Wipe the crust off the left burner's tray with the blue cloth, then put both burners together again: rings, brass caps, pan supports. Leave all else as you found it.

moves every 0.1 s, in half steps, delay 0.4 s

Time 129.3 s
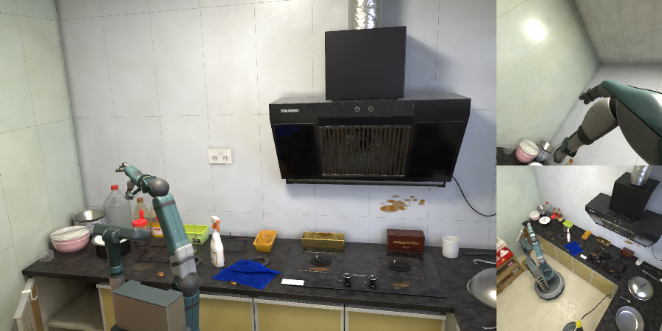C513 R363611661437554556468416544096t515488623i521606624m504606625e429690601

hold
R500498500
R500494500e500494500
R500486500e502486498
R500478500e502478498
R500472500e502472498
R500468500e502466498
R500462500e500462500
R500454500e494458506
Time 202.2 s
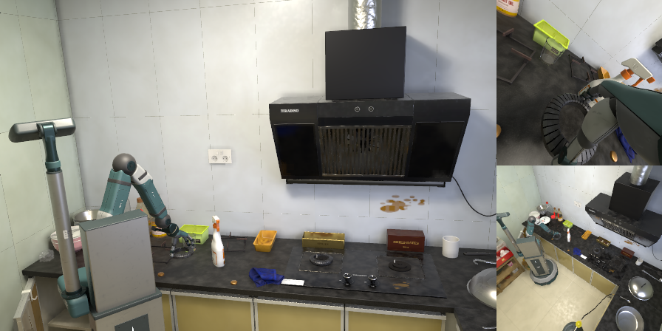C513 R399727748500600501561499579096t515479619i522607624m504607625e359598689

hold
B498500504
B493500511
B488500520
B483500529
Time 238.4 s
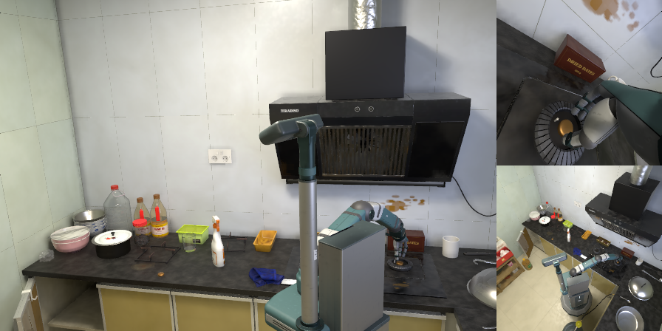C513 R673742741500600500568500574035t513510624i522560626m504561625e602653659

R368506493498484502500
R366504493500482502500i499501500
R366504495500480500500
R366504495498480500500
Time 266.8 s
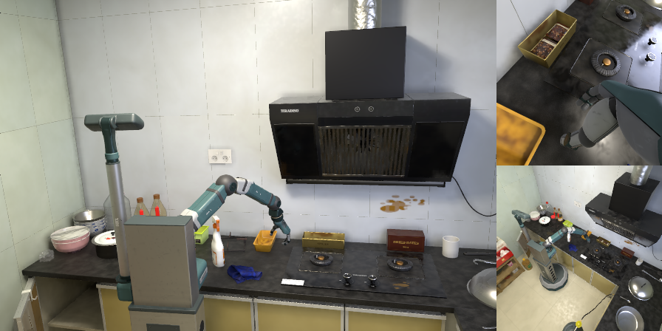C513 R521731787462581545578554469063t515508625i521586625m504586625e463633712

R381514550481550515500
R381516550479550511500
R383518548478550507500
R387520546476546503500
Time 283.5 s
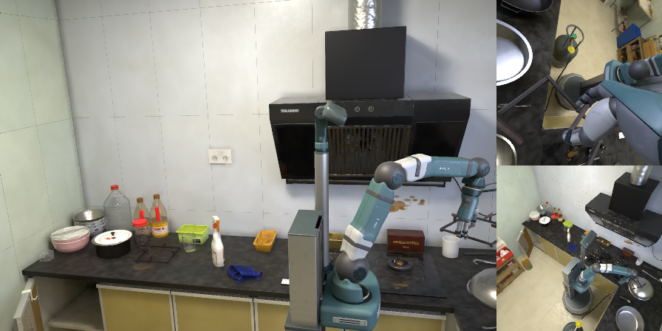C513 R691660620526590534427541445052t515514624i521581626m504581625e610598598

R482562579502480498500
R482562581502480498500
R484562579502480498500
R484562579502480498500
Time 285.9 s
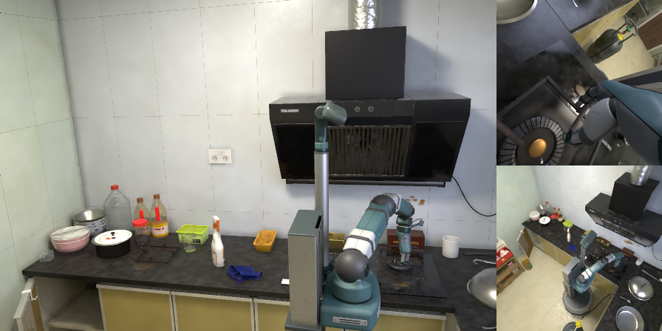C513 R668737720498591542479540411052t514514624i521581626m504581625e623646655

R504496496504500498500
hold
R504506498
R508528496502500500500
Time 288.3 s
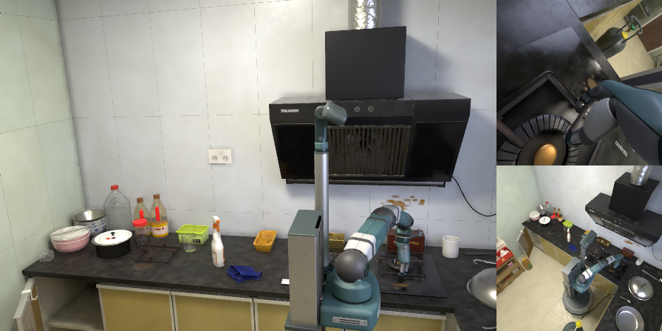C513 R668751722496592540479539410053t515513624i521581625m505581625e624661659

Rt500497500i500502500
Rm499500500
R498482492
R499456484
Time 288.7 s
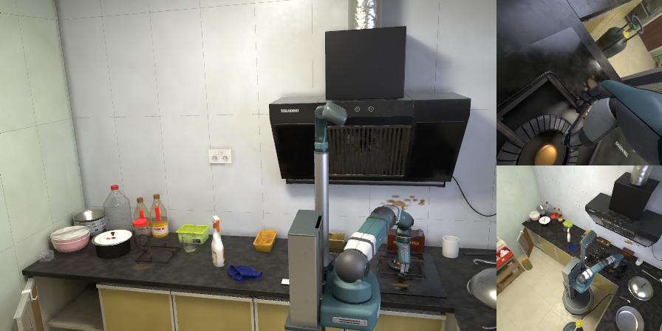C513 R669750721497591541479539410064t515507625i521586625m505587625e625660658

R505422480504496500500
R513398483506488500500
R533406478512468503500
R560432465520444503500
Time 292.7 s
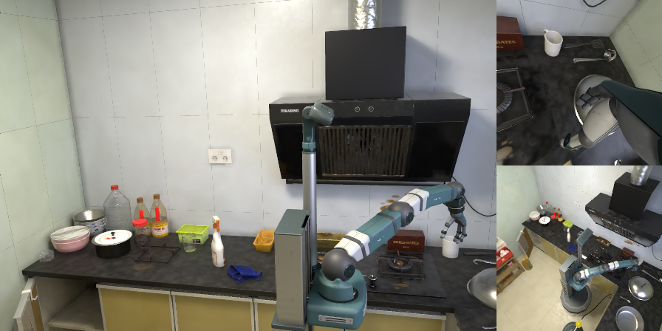C513 R709700693459591494587541528067t515506625i521588625m504588625e633648636

B442500501
B438500501
B435500501
B431500502
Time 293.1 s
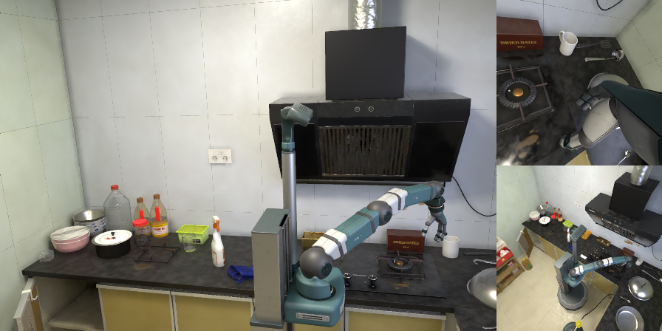C513 R688700700459591494587540529067t515506625i521588625m504588625e614648642

B430500502
B428500502
B427500502
B425500502
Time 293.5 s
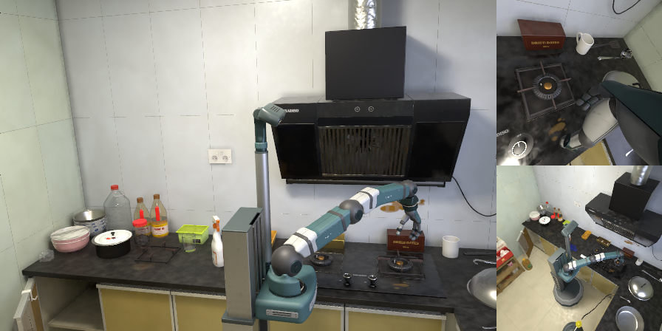C513 R662700707459591494587540529067t515506625i521588625m504588625e588648649

B424500502
B425500501
B426500501
B427500502
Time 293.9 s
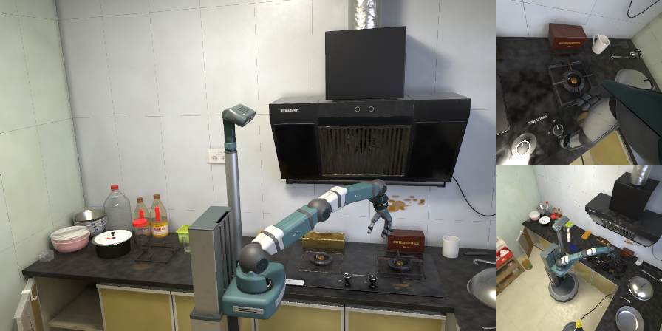C513 R632700716459591494587540530067t515506625i521588625m504588625e559648657

B428500502
B429500502
B432500502
B434500502
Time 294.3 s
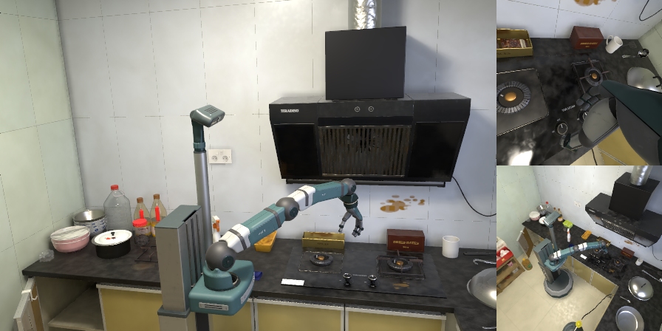C513 R600700725460591494586540530067t515506625i521588625m504588625e527648666

B437500501
B441500501
B444500501
B448500501
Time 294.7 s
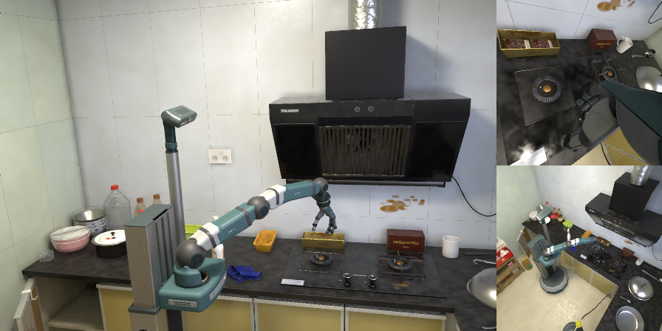C513 R570700733460591494586540530067t515506625i521588625m504588625e497648674

B453500501
B458500501
B463500501
B468500501
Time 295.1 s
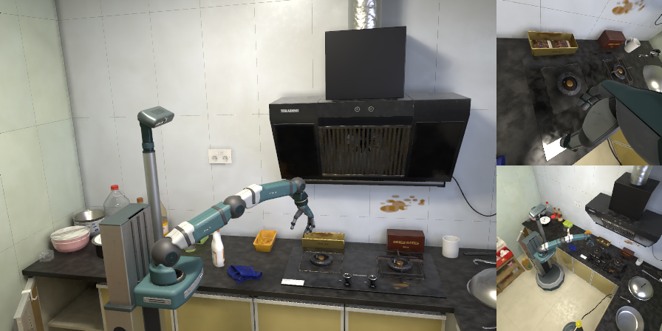C513 R545700740460591493586540531067t515506625i521588625m504588625e472648680

B473500501
B479500501
B485500500
B490500500
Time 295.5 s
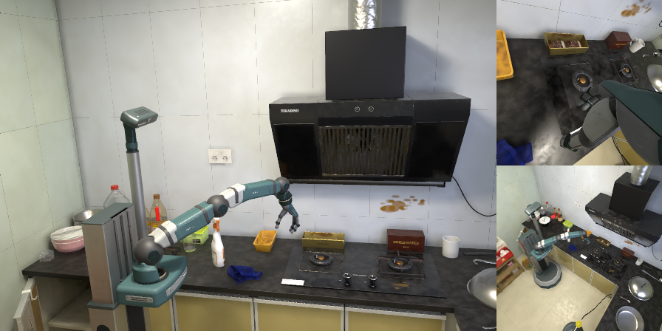C513 R528700744460591493586540531067t515506625i521588625m504588625e454648685

hold
B500500505
B501500514
B500500525
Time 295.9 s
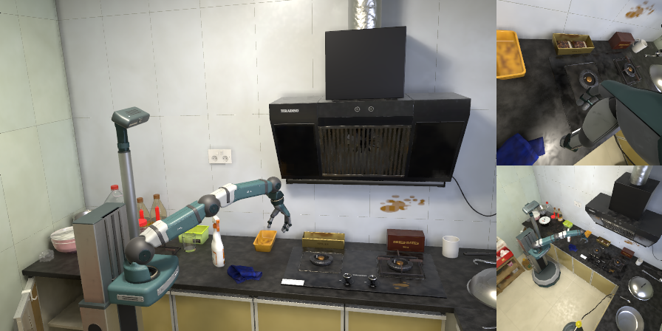C513 R520700747460591493586540531067t515506625i521588625m504588625e445648688

R496498502500500500500 B500500536
B500500546
R500500502 B500500555
B500500562
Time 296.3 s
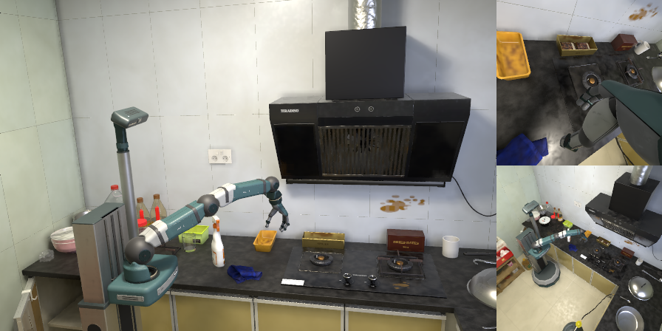C513 R517700751460591492585541533067t515506625i521588625m504588625e443648689

R498500502 B500500568
B500500573
B500500578
R498500500 B500500581
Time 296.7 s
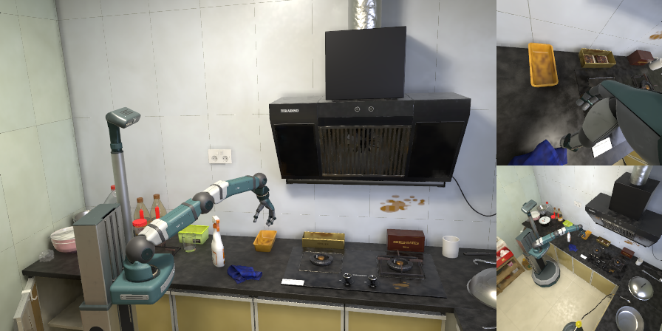C513 R500700773461591486579541545067t515506625i521588625m504588625e436648700

B500500581
B500500579
R500498500 B499500578
B499500574
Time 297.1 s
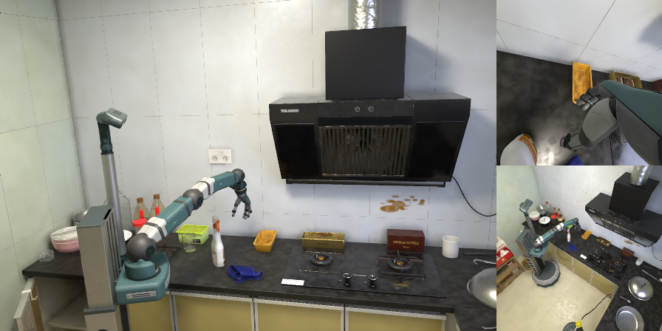C513 R468700800465591478567541562067t515506625i521588625m504588625e423648714

B500500569
R502500498 B500500562
B500500555
B500500546
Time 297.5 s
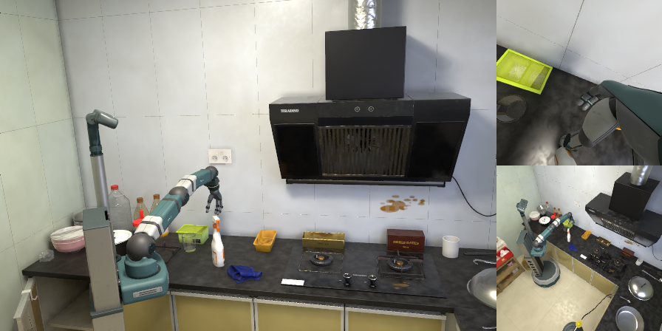C513 R429700821471591471551541576067t515506625i521588625m504588625e405648727

B500500537
R504500500 B500500526
B500500515
R504500498
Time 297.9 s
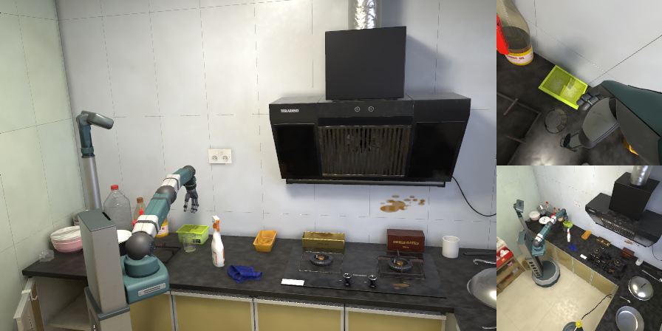C513 R397700829477591466537541584067t515506625i521588625m504588625e389648733

hold
R500498500
hold
hold
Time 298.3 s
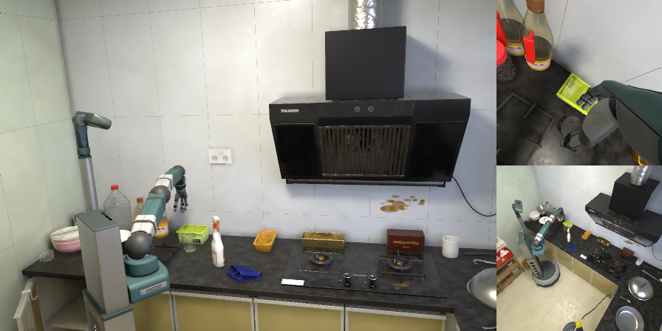C513 R384700831480591464531540586067t515506625i521588625m504588625e382648735

hold
R468500500500496500500t501501500i500498500
R436504503500492500500t501506500i500495500m500498500
R416526504500490500500t501503500i500497500m500499500
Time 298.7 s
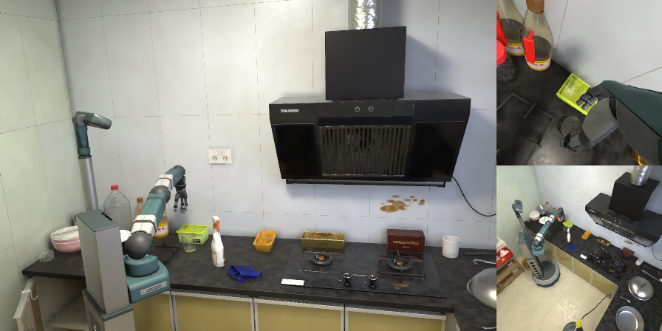C513 R385700831479591464531541586067t515506625i521588625m504588625e382648735

R420554504500490500500t500508500i500495500m500496500
R438588505500492500500t500498500i500502500m500499500
R454610504
R464618502500496500500m500501500
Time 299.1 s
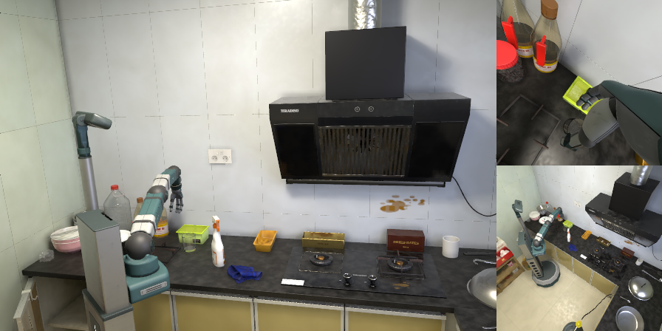C513 R376701832481591464528540587062t515508625i521585625m504587625e379648735

R468608500
R474590501502498500500
R482566501502498500500
R492536500
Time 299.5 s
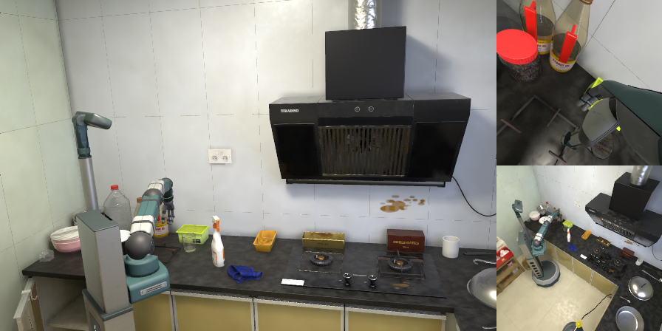C513 R364721832482591462523541588062t515509625i521585625m504585625e373652737

R498512500
R500500500
hold
hold
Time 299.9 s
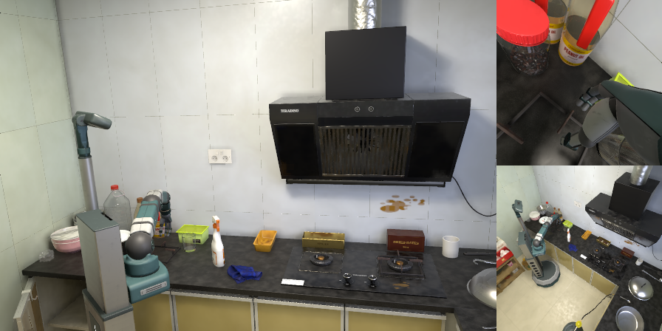C513 R359739832483591462521541589063t515508625i521586625m504586625e370660739

R500520496
R498540492
R497552486
R497548484
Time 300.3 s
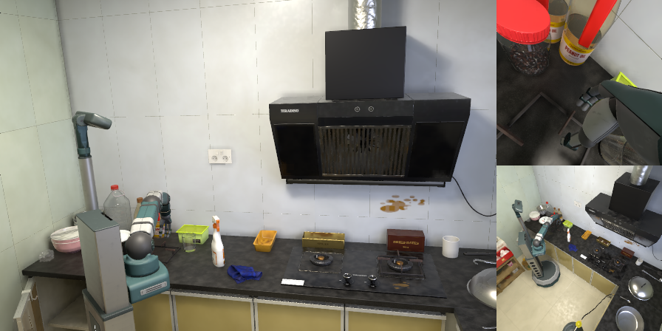C513 R359739833483591462521541589063t515508625i521586625m504586625e370661739

R497540486
R498528494
R500516498
hold
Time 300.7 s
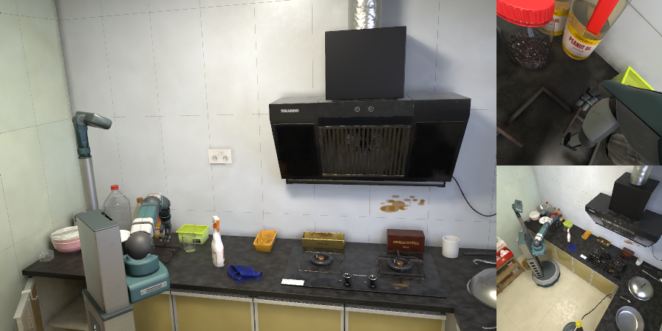C513 R358748830483591462521541589063t515507625i521586625m504586625e370662739

hold
hold
R500502500
hold
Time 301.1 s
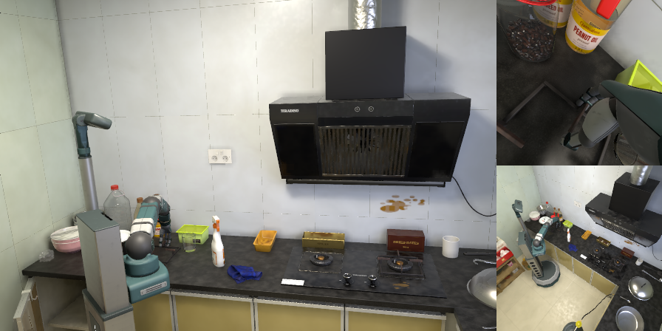C513 R358753829483591462521541589063t515507625i521586625m504586625e370663739

R500502500
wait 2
Rt500505500i500495500m500495500
hold
Rt500505500i500495500m500495500
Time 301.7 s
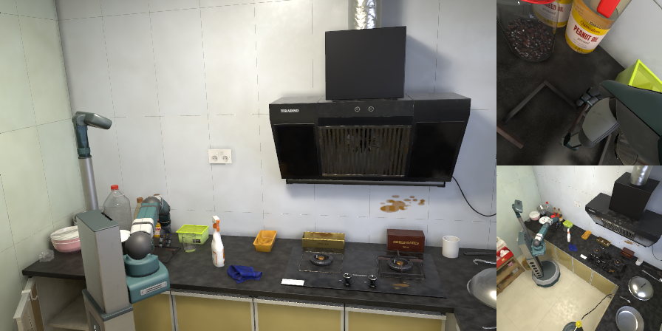C513 R358753829483591463521541589063t515507625i521586625m504585625e370663739

Rt499500500i500499500m501500500
Rt500509500i500494500m500497500
Rt501519498i500488499m500494499
Rt502526496i500483498m500491499
hold
Rt502525495i499482497m500489498
hold
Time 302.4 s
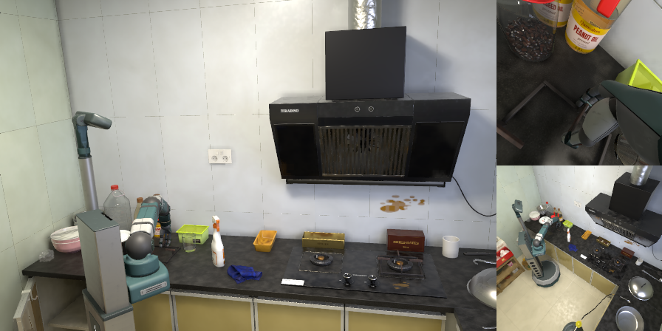C513 R358753829483591463521541589056t515512625i521582625m504583625e370663739

hold
hold
hold
R496498498
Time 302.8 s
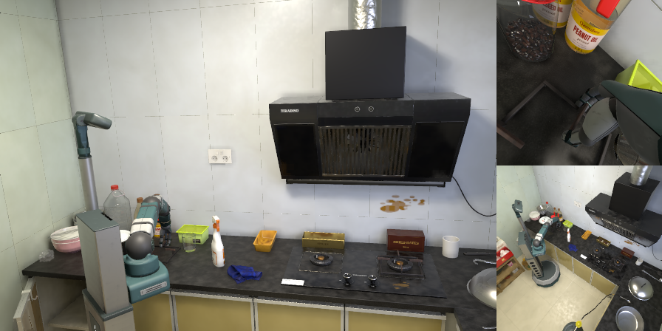C513 R358753829483591464521540589053t516514624i521581625m504582625e370662739

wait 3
R492472498496498500500
R484444495
R475416483498494500500
R470406462498492500500
R473416437498488498500
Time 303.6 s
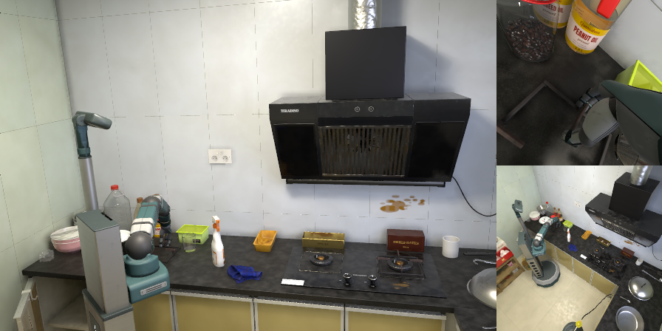C513 R358753829483592464521539590052t515514624i521581625m504582625e370662739

R483436411496484498500
R489456397496484496500t500523496
R494470392496482496500
R498476388494482496500
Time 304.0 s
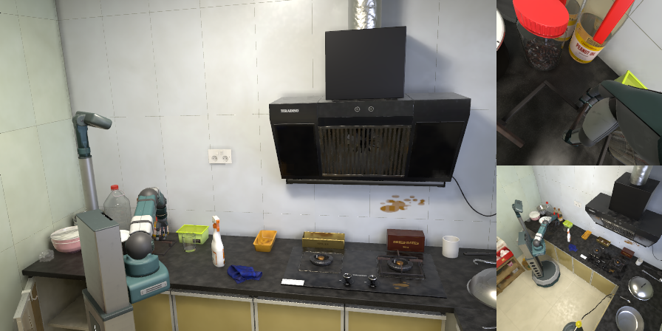C513 R353739826484592463517539590052t516514624i520581625m504582625e368648735

R500476388494482496500
R498476390496480496500
R498476390496480496500
R498476390494480496500
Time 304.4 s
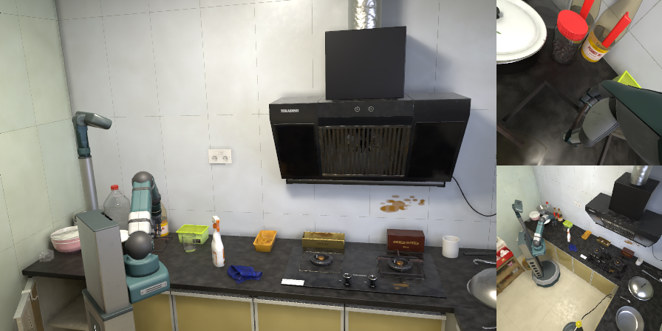C513 R351729805491592462507539592052t516514624i520581625m504582625e367625722

R498476390494480496500
R497476394496480496500
R497478400496480496500
R498480416494484496500
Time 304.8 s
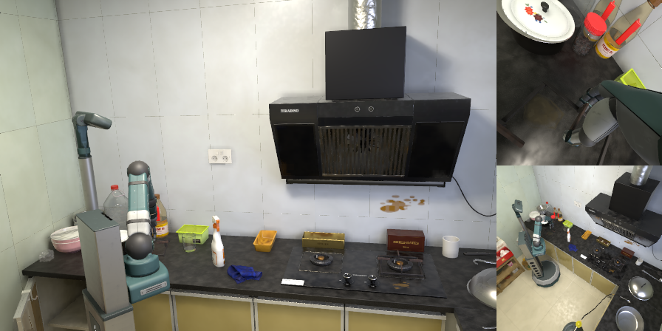C513 R352725781499592461495539592052t515514624i520581625m504582625e367609707

R499484434494488498500
R498490464496492498500
R501500480
R503504486
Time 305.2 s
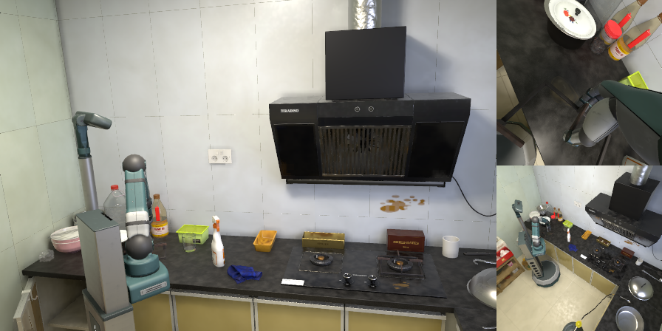C513 R352720758508592461483540590052t515514624i520581625m504582625e368599691

hold
R503502488
R500504498
R495504510
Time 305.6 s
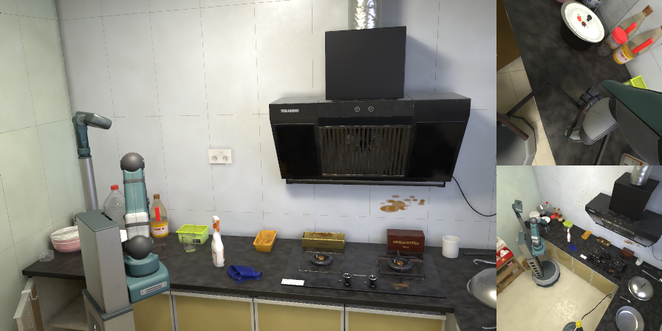C513 R352718751511592462478539589052t515521624i520588625m503588626e369596684

R493504526t501518496i500477498m501485498
R490504540496500500500i500481498m501489498
R488504547
R485502549496498500500
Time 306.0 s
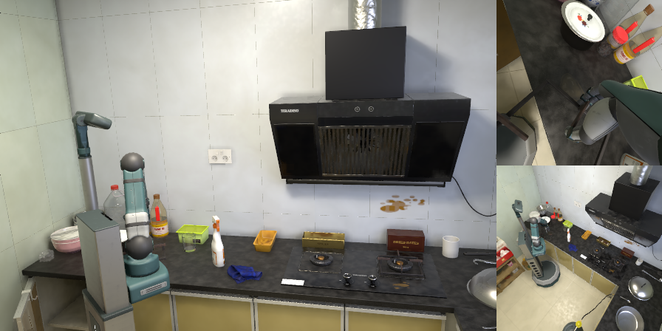C513 R352718751511592462478540589052t515521624i520587625m503588626e368597685

R488502547496498500500t502523495i500483498
R488504543
R490502538496500500500
R492500530
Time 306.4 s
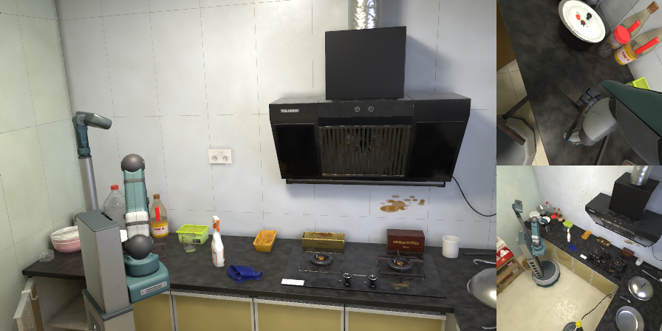C513 R349720759511591460478541588052t515517624i521583625m504584626e367600691

R495498518
hold
hold
hold
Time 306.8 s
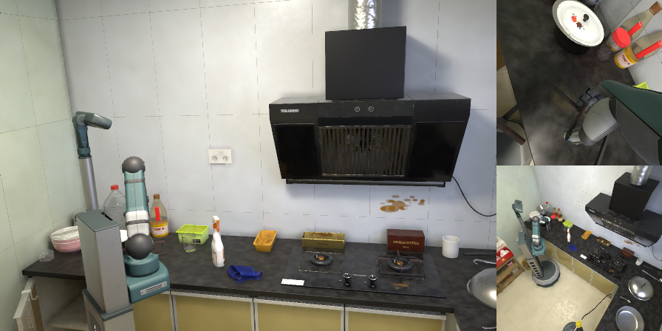C513 R347721768512590459477543587052t516517624i521583625m504584625e365604699

hold
hold
R504498500
R504498500496500500500
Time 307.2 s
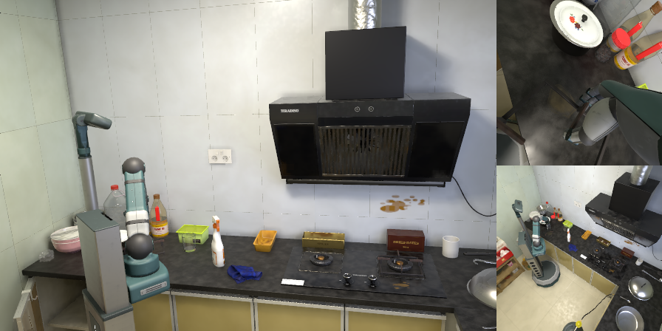C513 R346721770512590459477543587052t516517624i521583625m504584625e365605701

hold
R500496500
hold
R500492500
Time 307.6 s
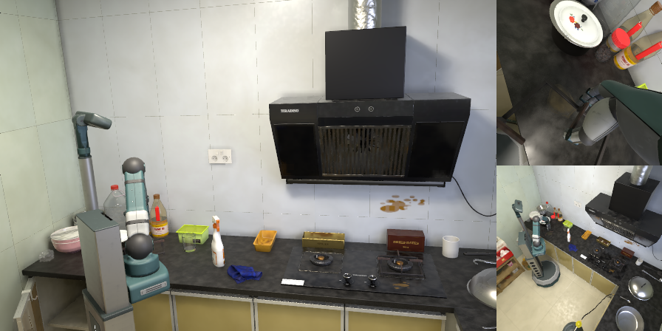C513 R346721770512590459477543587052t516517624i521583625m504584625e365605701

R500474500
R498450502
R496424502500498500500
R496408504
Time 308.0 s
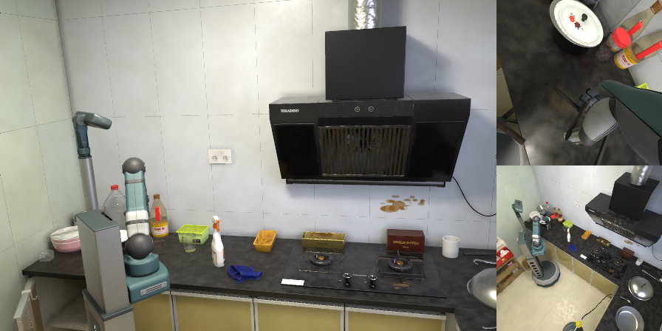C513 R346721770512590458477544587052t516517624i521583625m504584625e365605701

R496400504
R494398504498498500500
R494396506
R494398506t502522495m500491499
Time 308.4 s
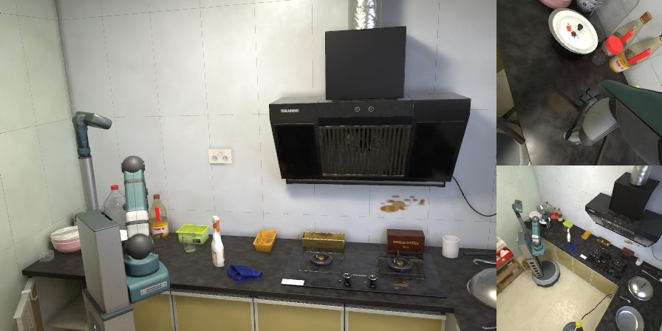C513 R346709771512591459476542587052t516517624i521583625m504584625e366602696

R496406504498498500500
R496416504500498500500
R496432502
R498446502
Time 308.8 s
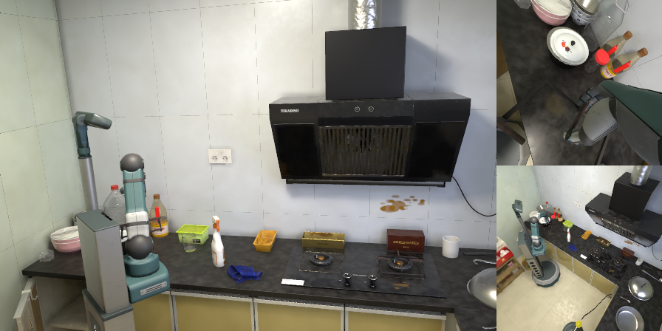C513 R344688772512591460476542588052t516517624i521583625m504584625e367598688

R500470502
R500488500
Rt501523495
hold
